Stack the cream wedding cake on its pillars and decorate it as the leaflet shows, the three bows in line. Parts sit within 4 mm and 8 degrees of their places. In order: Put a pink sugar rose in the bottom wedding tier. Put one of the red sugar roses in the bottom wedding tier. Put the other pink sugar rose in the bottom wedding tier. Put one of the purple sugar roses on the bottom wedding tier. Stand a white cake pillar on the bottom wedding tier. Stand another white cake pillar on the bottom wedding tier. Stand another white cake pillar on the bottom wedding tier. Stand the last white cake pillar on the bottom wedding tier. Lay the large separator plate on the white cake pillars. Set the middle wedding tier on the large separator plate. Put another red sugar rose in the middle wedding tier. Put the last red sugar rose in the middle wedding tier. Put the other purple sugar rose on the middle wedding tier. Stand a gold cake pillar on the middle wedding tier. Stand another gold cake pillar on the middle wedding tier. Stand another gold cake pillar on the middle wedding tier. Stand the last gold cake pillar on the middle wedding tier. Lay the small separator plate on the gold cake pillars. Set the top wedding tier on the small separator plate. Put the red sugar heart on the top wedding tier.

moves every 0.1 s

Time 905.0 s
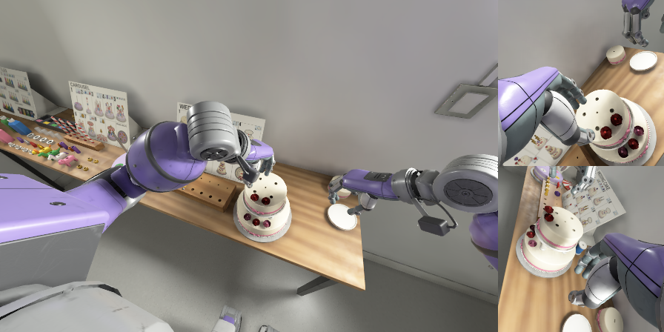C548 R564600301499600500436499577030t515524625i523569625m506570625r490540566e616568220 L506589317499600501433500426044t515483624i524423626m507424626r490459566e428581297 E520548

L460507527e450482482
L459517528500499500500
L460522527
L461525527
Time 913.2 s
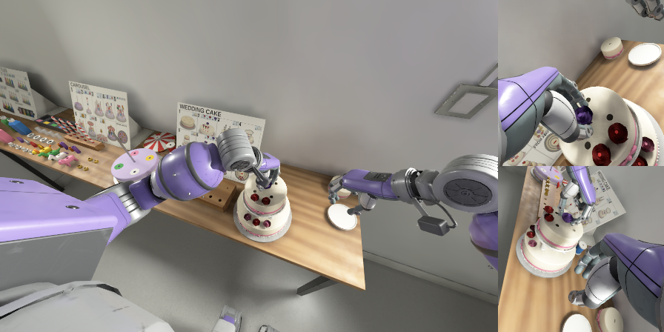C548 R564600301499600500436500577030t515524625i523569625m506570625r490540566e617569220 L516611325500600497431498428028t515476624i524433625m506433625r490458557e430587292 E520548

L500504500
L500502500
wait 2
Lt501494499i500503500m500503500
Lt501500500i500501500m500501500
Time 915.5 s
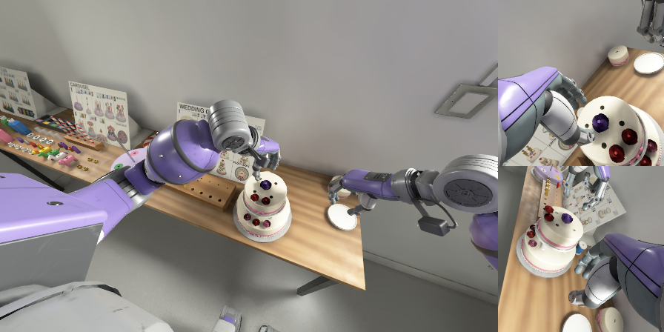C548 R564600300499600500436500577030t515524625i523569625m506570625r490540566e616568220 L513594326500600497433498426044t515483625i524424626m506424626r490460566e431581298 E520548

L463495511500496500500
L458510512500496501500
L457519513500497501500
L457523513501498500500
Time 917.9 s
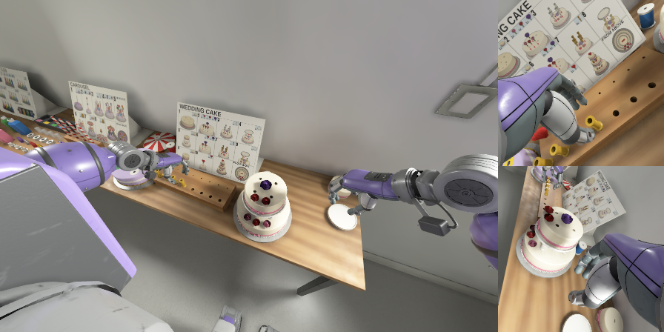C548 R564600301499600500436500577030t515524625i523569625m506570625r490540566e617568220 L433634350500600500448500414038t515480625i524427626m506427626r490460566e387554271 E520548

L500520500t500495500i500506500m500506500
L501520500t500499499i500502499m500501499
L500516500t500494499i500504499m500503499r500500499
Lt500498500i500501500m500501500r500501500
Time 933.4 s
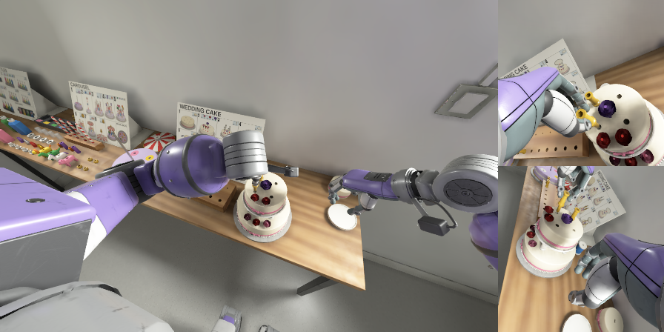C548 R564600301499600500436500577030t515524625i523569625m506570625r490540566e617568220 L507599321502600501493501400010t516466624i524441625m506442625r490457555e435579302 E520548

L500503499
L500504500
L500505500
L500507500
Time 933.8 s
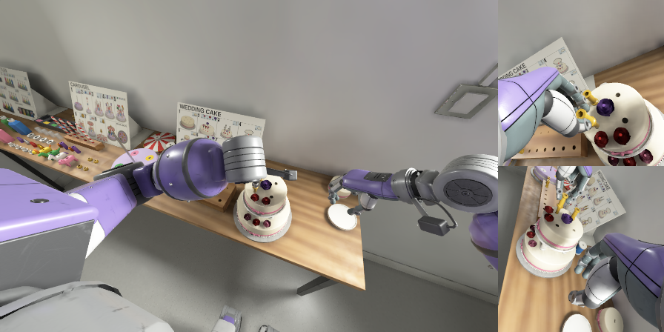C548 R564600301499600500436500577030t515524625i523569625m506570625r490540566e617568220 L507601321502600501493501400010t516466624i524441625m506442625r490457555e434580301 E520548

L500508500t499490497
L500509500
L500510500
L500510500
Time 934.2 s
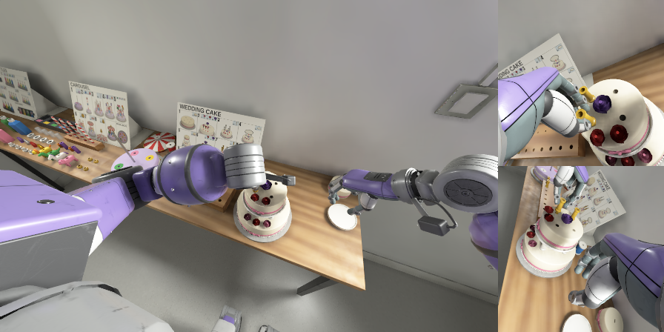C548 R564600301499600500436500577030t515524625i523569625m506570625r490540566e617568220 L507605321502600501493501400010t515466624i524441625m506442625r490457555e433581299 E520548

L499508500
L500506500
L500504500
hold
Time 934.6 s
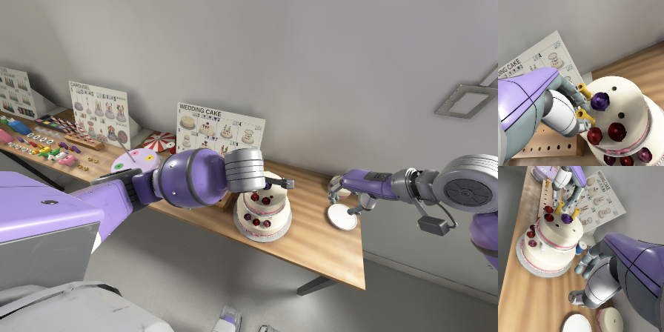C548 R564600301499600500436500577030t515524625i523569625m506570625r490540566e617568220 L507607321502600501493501400010t515467624i524441625m506442625r490457555e432582298 E520548

hold
Lt500495498i499502499m500503499
Lt500501500i500501500m500501500
Li500499500m500499500
Lt500501500i500498500m500498500
Lt500501500i500497500m500497500
Lt500503500i500497500m500497500
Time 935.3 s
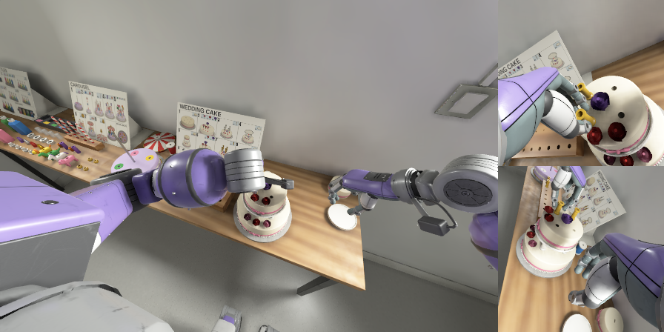C548 R564600301499600500436500577030t515524625i523569625m506570625r490540566e617568220 L507607320502600501493501400015t515469624i524438625m506439626r490457555e432582298 E520548

Lt500507500i500493500m500492500r500501504
Lt500505500r500501505
Lr500501505
Lt500501500r500501506
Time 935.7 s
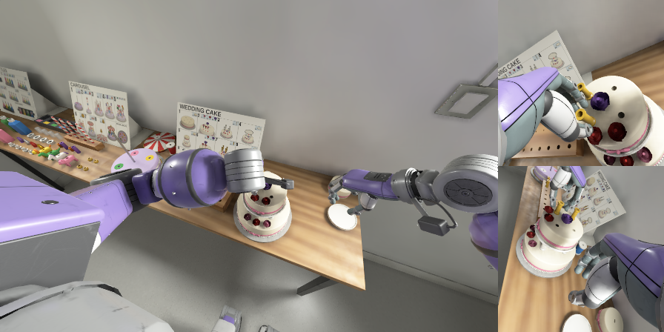C548 R564600301499600500436500577030t515524625i523569625m506570625r490540566e617568220 L507607321502600501493501400027t515474624i524432625m506432626r490459561e432582298 E520548

Lr500501505
Lr500501504
L500495500
L500485500
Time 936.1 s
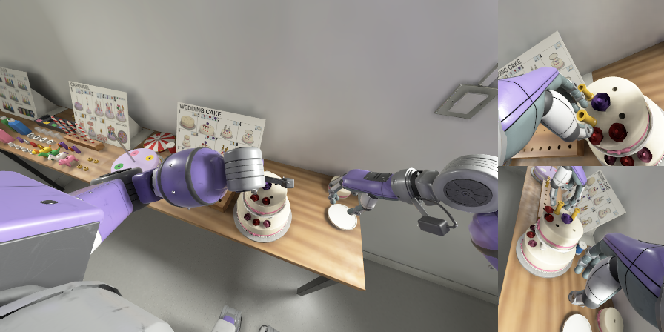C548 R564600301499600500436500577030t515524625i523569625m506570625r490540566e617568220 L507605320502600501493501400028t515475624i524432625m506432626r490460566e432582298 E520548

L500473501500501500500
L499464501500503501500e505479519
L493458503500505501500e494462525
L484459507499506501500e482461517
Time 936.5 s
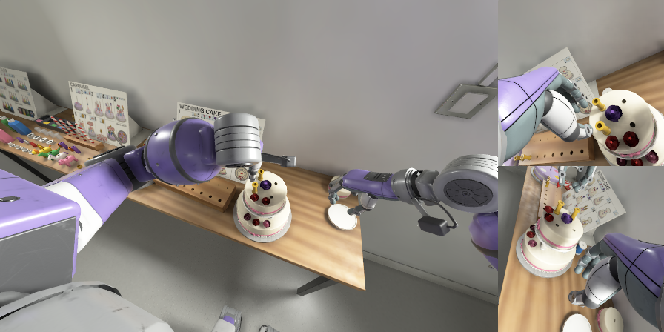C548 R564600301499600500436500577030t515524625i523569625m506570625r490540566e616568220 L505589322501600502487502401028t515475625i524432625m506432626r490460566e433572306 E520548

L473471510499507500500e467472501
L462487515500508500500e449479485
L456504517500507500500e440481472
L455515518500506500500e440478463
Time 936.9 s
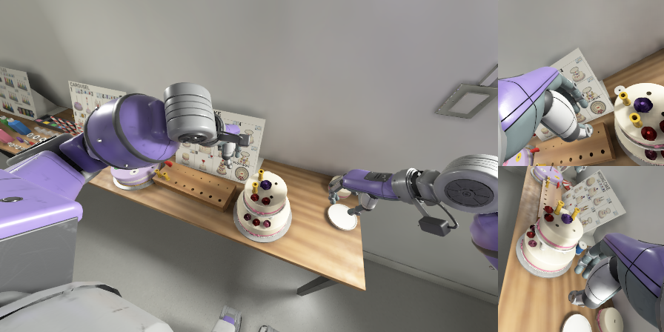C548 R564600300499600500436499577030t515524625i523569625m506570625r490540566e617568220 L488586328501600501477501403028t515475625i524432625m506432626r490460566e413562300 E520548

L456523518500505500500e446473460
L457526518500505500500
R500501500 L458527518500505500500
L457527517500505500500
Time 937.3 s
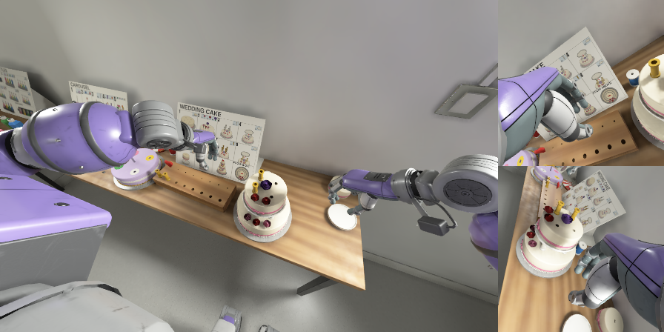C548 R564601301499600500436499577030t515524625i523569625m506570625r490540566e617569220 L469597336501600500469501405028t515475625i524432625m506432626r490460566e393549284 E520548

L457527517500505500500
L458526517500505500500
L458526518500505500500
L458526518500504500500
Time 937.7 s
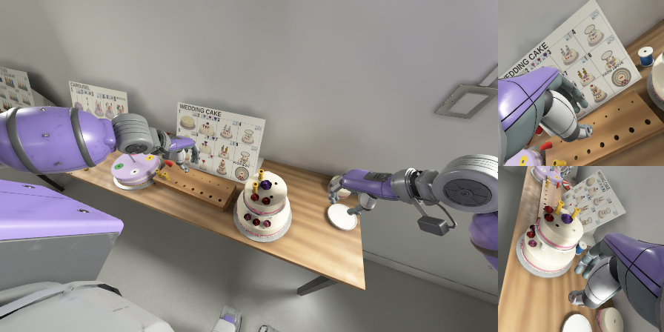C548 R564601301499600500436499577030t515524625i523569625m506570625r490540566e616569220 L450609344500600500461500408028t515475625i524432625m506432626r490460566e386537276 E520548

L458526517500504500500
L458527517500505500500
L457527517500505500500
L457527517501505500500
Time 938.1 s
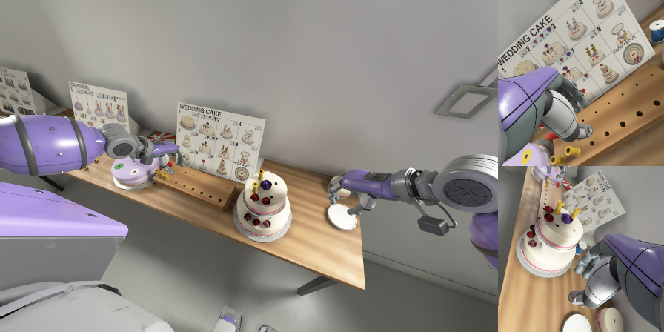C548 R564601301499600500436499577030t515524625i523569625m506570625r490540566e617569220 L432621351501600499455500411028t515475625i524432625m506432626r490460566e386536275 E520548

L458526518501505501500
L459526517500505501500
L465521514500504500500
L476514510501503500500
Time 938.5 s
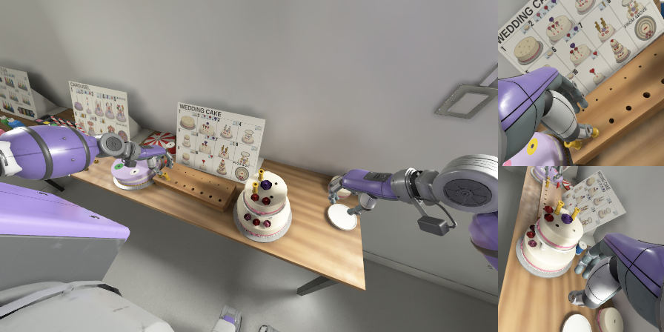C548 R564600301499600500436500577030t515524625i523569625m506570625r490540566e617569220 L415631358501600500449500414028t515475625i524432625m506432626r490460566e387543277 E520548

L486509506
L494504502500501501500
hold
hold
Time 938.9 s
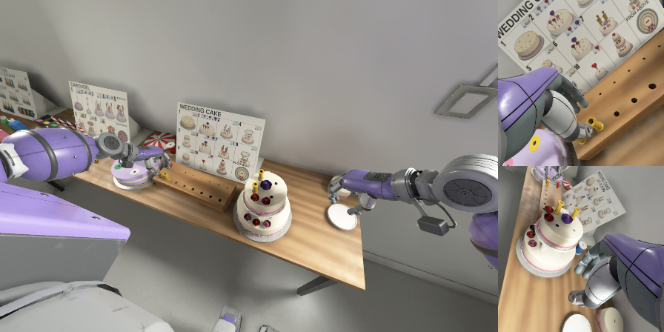C548 R564601301499600500436500577030t515524625i523569625m506570625r490540566e617569220 L413632359500600500448500415028t515475625i524432625m506432626r490460566e388546277 E520548

hold
L500509499
L500519499
L500521500
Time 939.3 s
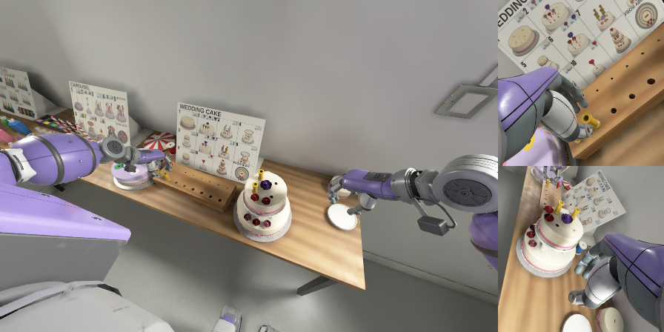C548 R564601301499600500436500577030t515524625i523569625m506570625r490540566e617569220 L413638359500600500448500415028t515475625i524432625m506432626r490460566e389549278 E520548

L500518500
L500511500
L500503500
hold
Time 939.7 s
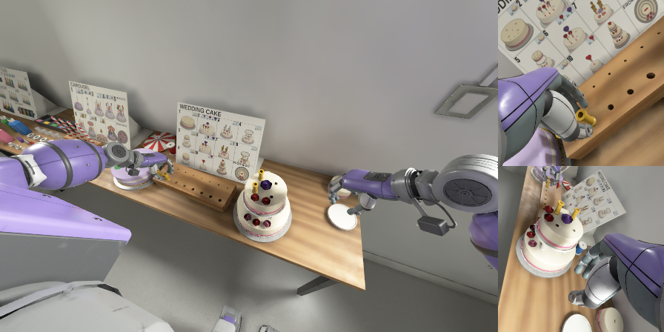C548 R564600301499600500436500577030t515524625i523569625m506570625r490540566e617569221 L413641359500600500448500415028t515475625i524432625m506432626r490460566e390553278 E520548

hold
Lt500497500i500502500m500503500
Lt500494500i500504500m500505500
Li500504500m500505500
Lt500495500i500505500m500506500
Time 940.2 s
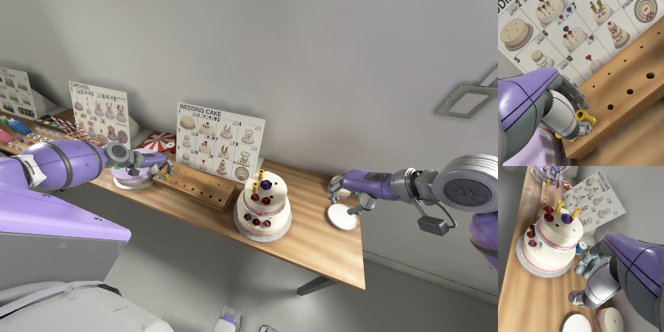C548 R564601301499600500436500577030t515524625i523569625m506570625r490540566e617569220 L413641359500600500448500415019t515470625i524435625m506436626r490460566e390553278 E520548

Lt500495500i500505500m500505500
Lt500495500i500505500m500506500
Lt500500499i500505500m500506500
Lt500498499i499501500m500502499
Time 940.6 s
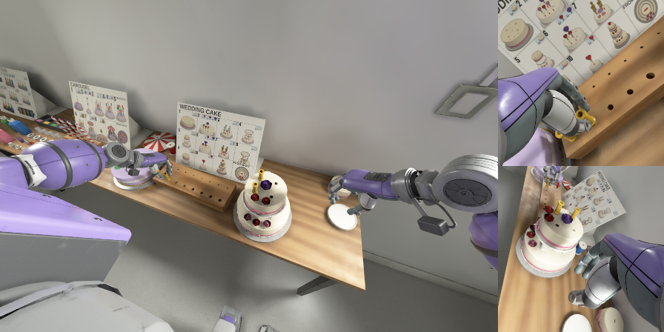C548 R564601301499600500436500577030t515524625i523569625m506570625r490540566e617569220 L413641359500600500448500415012t515468625i524441626m506441626r490460566e390553278 E520548

Lt501492498i499501499m500502498
Lt501486497i499502499m500503498r500500497
L500499500t501486496i499505498m500505497
L500491500m500506497r500500497
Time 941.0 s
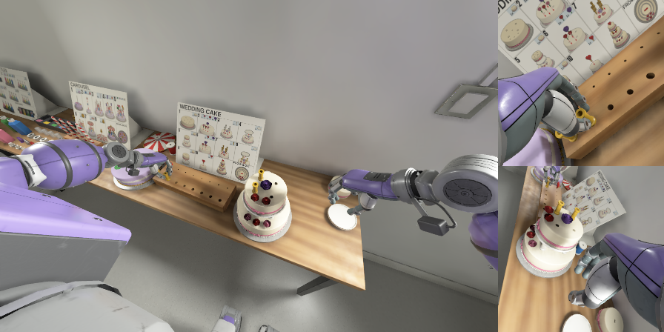C548 R564601301499600500436500577030t515524625i523569625m506570625r490540566e617569220 L413641359500600500448500415010t515465624i524440625m506441626r490460563e390553278 E520548

L500480500t500489497i499506498m500507497r500500497
L500470500
L502464499r500500497
L507458498500499500500
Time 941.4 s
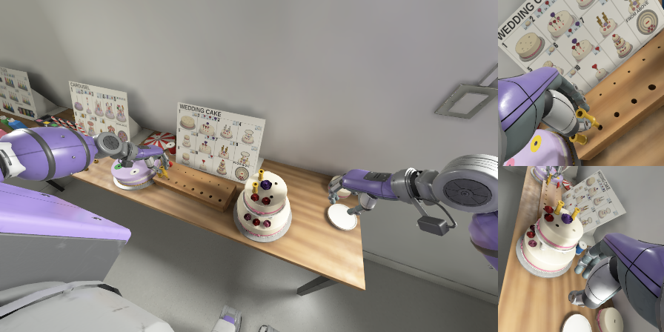C548 R564601301499600500436500577030t515524625i523569625m506570625r490540566e617569220 L413629359500600500448500415010t515465625i524440625m506441626r490460560e387544277 E520548

L514454497r500499497
L524457494500498500500
L534465491
L541473489500498499500r500499498
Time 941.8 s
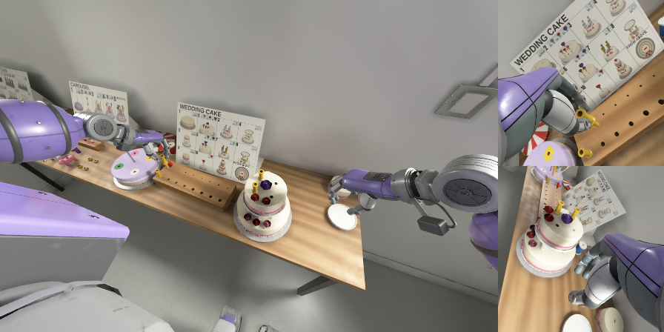C548 R564601301499600500436500577030t515524625i523569625m506570625r490540566e617569221 L423611356499600500450500413010t515465625i524440625m506441626r490459557e385531274 E520548

L545479488
L547484488499499500500
L548487488499498500500
L548487487500498499500
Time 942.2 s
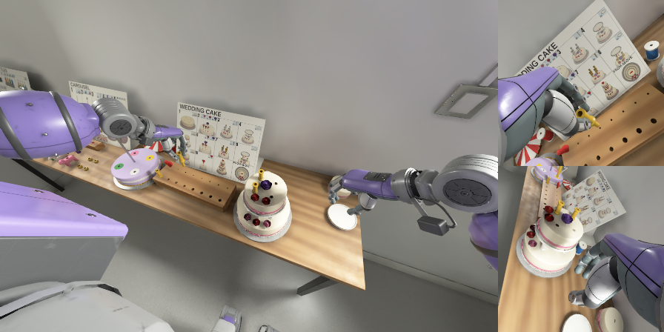C548 R564601301500600500436500577030t515524625i523569625m506570625r490540566e617569221 L444603350499600500452499412010t515465625i524440625m506441626r490458556e386533275 E520548

L547487488500499499500
L549487487500499499500e512531517
L548487487500498500500e516532521
L548487487
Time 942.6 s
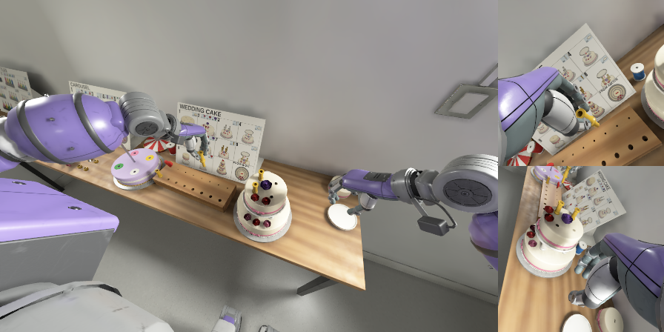C548 R564600301500600500436500577030t515524625i523569625m506570625r490540566e617569220 L465597345500600500455500411010t515465625i524440625m506441626r490458556e390546282 E520548

L549487487499499500500
L548487488
L549488487500499500500
L549487487500498500500
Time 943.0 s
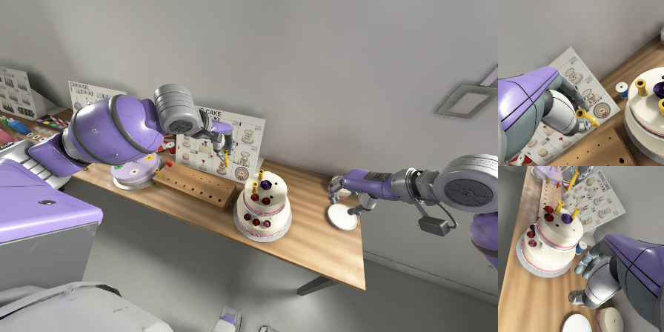C548 R564600300500600500436500577030t515524625i523569625m506570625r490540566e617568220 L486592339500600500456500410010t515465625i524440625m506441626r490458556e405561294 E520548

L549486487
L549487486500499500500
L549489487500498500500
L548496487e552506519
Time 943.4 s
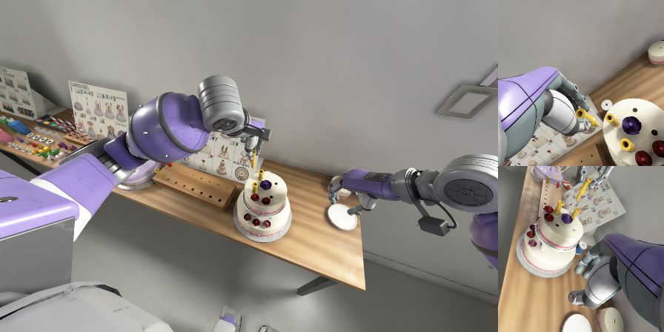C548 R564600300500600500436500577030t515524625i523569625m506570625r490540566e617568220 L508586333500600500459500409010t515466625i524440625m506441626r490458556e429568306 E520548

L545504488500499500500
L536517490500498500500
L525529493500498500500
L513528496
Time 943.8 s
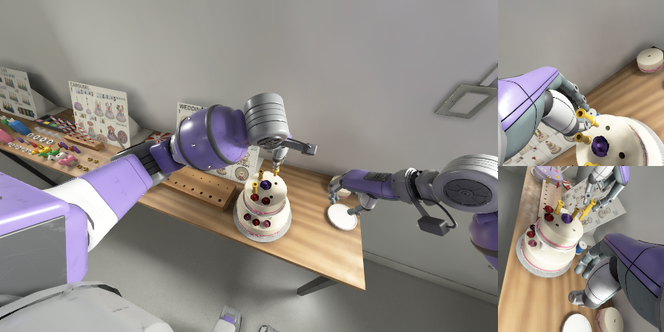C548 R564600301500600500436500577030t515524625i523569625m506570625r490540566e616568220 L524593329499600499461499408010t515466625i524440625m506441626r490458556e444573309 E520548

L504521499
L500512500
hold
L500500500500499500500
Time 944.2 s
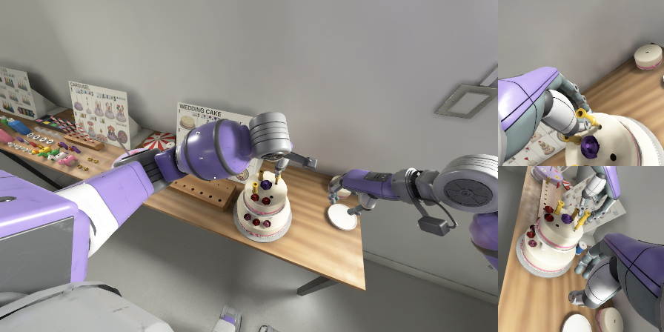C548 R564600301500600500436500577030t515524625i523569625m506570625r490540566e617568220 L525598329500600500461500408010t515466625i524440625m506441626r490458556e444575307 E520548

hold
hold
L499501499501500500500
L499502498501500499500
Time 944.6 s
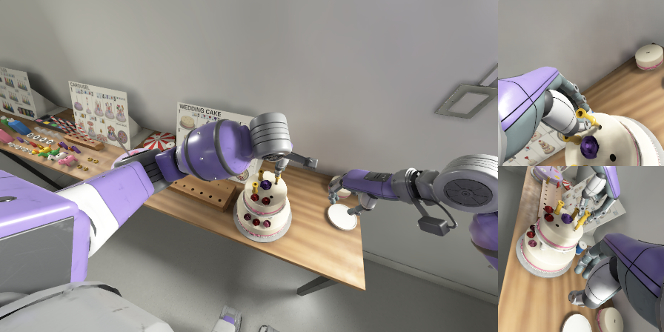C548 R564600301499600500436500577030t515524625i523569625m506570625r490540566e617568220 L525599329500600500462500407010t515466625i524440625m506441626r490458556e444576307 E520548

L500503498
L500503499
L500503500
L500504500
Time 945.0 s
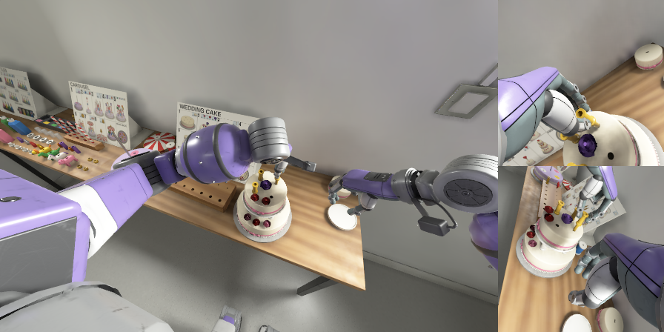C548 R564600301499600500436500577030t515524625i523569625m506570625r490540566e617568220 L525600328501600501462501407010t515466625i524440625m506441626r490458556e443577306 E520548

L500506500
L500508500
L500510500
L500511500
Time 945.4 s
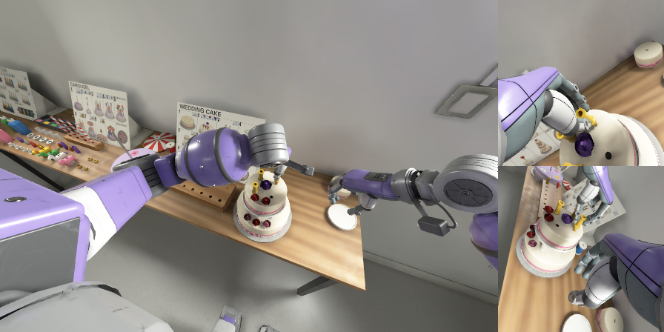C548 R564600301499600500436500577030t515524625i523569625m506570625r490540566e617568220 L525603328501600500462501407010t515466625i524440625m506441626r490458556e443578305 E520548

L500510500
L500508500
L500506500
L500503500
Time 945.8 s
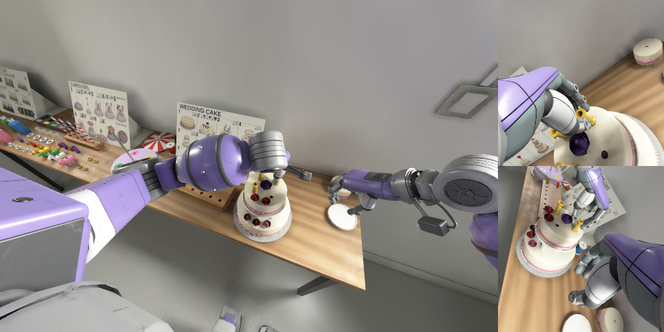C548 R564600301499600500436500577030t515524625i523569625m506570625r490540566e617568220 L525607328501600500462501407010t515466625i524440625m506441626r490458556e442579304 E520548

L500501500
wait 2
Lt500494498i500502499m500503499
Lt500501500i500500501m500501500
Li500499500m500499500
L500501500t500501500i500498500m500498500
Lt500502500i500498500m500497500
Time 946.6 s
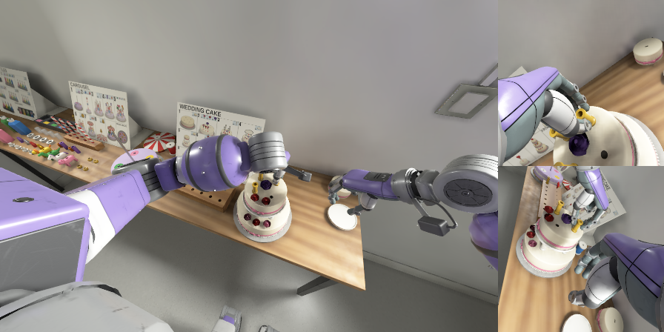C548 R564600301499600500436500577030t515524625i523569625m506570625r490540566e617569220 L525607328501600501462501407013t515467625i524439625m506440626r490458556e442579304 E520548

Lt500503500i500497500m500497500
Lt500508500i500493500m500492500r500501504
Lt500506500i500495500m500494500r500501505
Lr500501505
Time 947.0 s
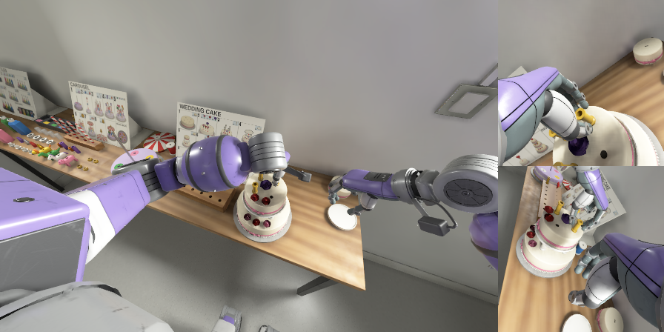C548 R564600301499600500436500577030t515524625i523569625m506570625r490540566e617568220 L525607328501600501462501407026t515474625i524433626m506433626r490459559e442579304 E520548

Li500499500r500501506
Lr500501505
hold
L500494500
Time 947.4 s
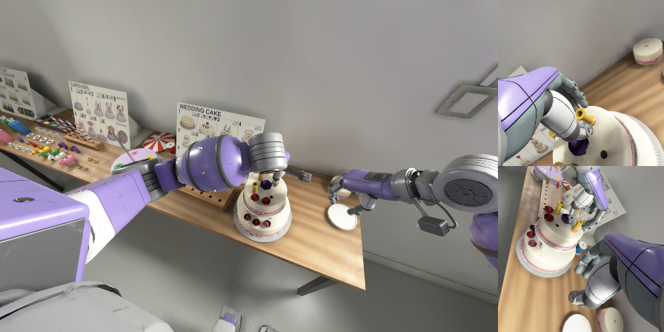C548 R564600301499600500436500577030t515524625i523569625m506570625r490540566e617568220 L525607328501600501462501407028t515475625i524432626m506432626r490460565e442579304 E520548

L500485500r500500501e502491506
L500473500
L498463501500501501500
L492459502500502501500
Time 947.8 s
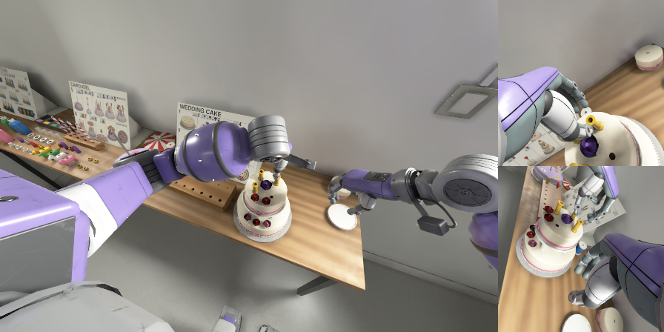C548 R564601301499600500436500577030t515524625i523569625m506570625r490540566e617569221 L525597328500600501462501408028t515475625i524432626m506432626r490460566e444575307 E520548

L484457504500503500500
L472467508
L460483512499502500500
L453499514499503500500e448489487
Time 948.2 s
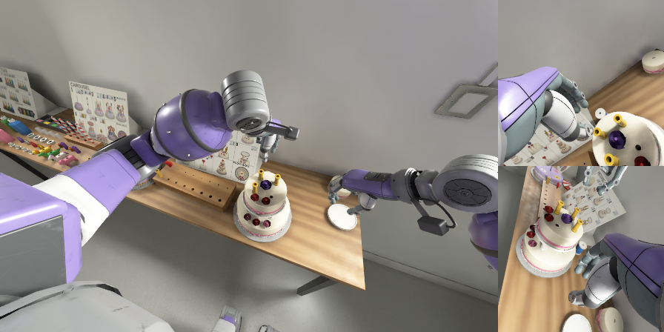C548 R564601301499600500436499577030t515524625i523569625m506570625r490540566e616569220 L513583332501600501459501409028t515475625i524432626m506432626r490460566e434568309 E520548

L453511513500503500500
L453518513500502501500
L453521513500502501500
L453522514
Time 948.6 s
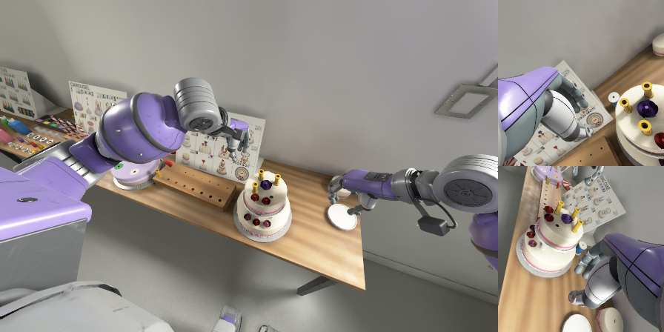C548 R564600301499600500436499577030t515524625i523569625m506570625r490540566e616568220 L492589337500600500455500411028t515475625i524432626m506432626r490460566e411564298 E520548

L453522514500501500500
L454522513500502500500
L454522513500502500500
L454522513
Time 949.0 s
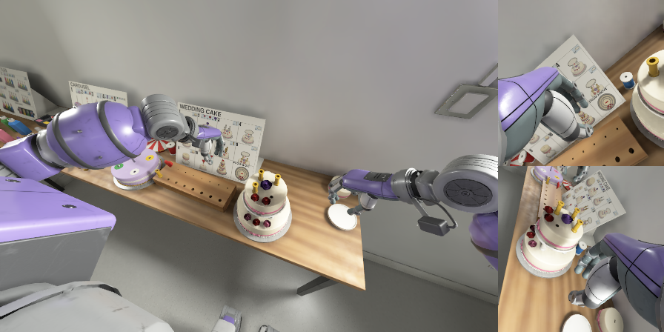C548 R564600301499600500436499577030t515524625i523569625m506570625r490540566e617568220 L472599343500600500452500412028t515475625i524432626m506432626r490460566e394553285 E520548

L453522514500501500500
L455522513500502499500
L454522513500502500500
L453523514500502500500
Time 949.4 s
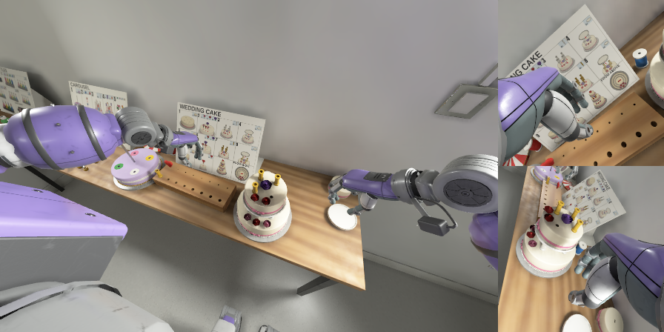C548 R564600301499600500436499577030t515524625i523569625m506570625r490540566e617569220 L451609349500600500450500413028t515475625i524432626m506432626r490460566e387541277 E520548

L454522513
L454522513500501500500
L454522513500502501500
L454522513
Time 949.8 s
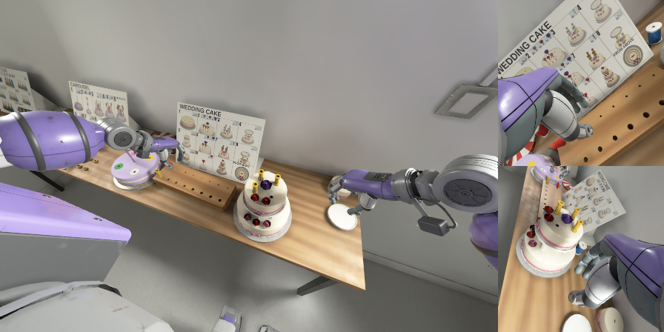C548 R564600301499600500436499577030t515524625i523569625m506570625r490540566e617568220 L431619355500600500448500415028t515475625i524432626m506432626r490460566e386538276 E520548

L453523513500502500500
L455522513
L456522513501502500500
L463518510501502501500
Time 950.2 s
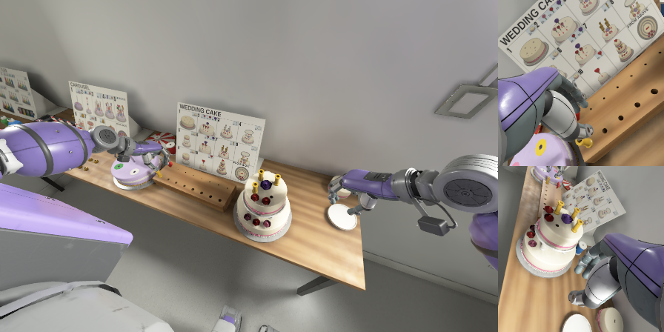C548 R564600301499600500436499577030t515524625i523569625m506570625r490540566e617568220 L410629361501600500446500416028t515475625i524432626m506432626r490460566e388547277 E520548

L474513507500502501500
L484508504
hold
L499500501
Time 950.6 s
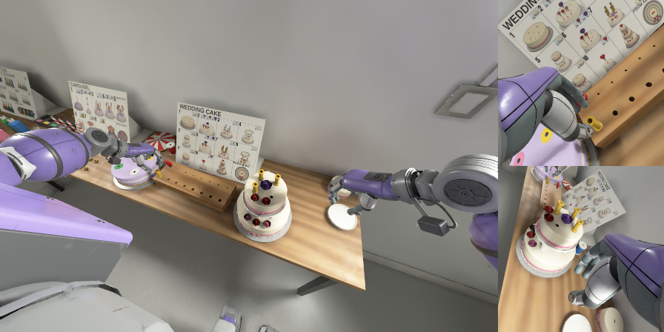C548 R564600301499600500436500577030t515524625i523569625m506570625r490540566e617568220 L403633363500600500445500417028t515475625i524432626m506432626r490460566e390553278 E520548

hold
hold
L500509500
L499518501e506511504
